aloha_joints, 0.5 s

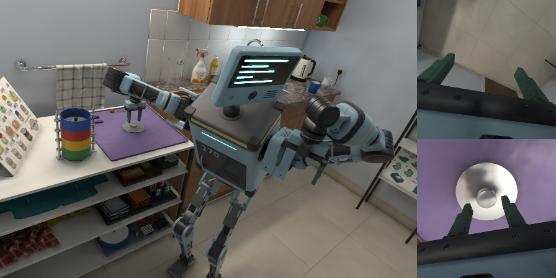R joints 144 50 92 114 -97 -64 -55, -17 -639 58, 0 0 -100, 96 -29 0, 54. L joints 30 123 40 113 -41 108 -137, 305 342 425, 0 0 -100, 0 100 0, 110. Torso joints 387. Base. Camera 1134 427 921, -78 -38 -50, -53 82 20
[0.532, 2.144, 0.701, 1.967, -0.709, 1.892, -2.392, 1.00, 2.513, 0.879, 1.602, 1.989, -1.689, -1.115, -0.968, 0.49, 0.387, 0.000, 0.000, 0.000]

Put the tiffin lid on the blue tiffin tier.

[0.532, 2.144, 0.701, 1.967, -0.709, 1.893, -2.392, 1.00, 2.502, 0.923, 1.693, 1.969, -1.642, -1.038, -0.989, 0.49, 0.387, 0.000, 0.000, 0.000]
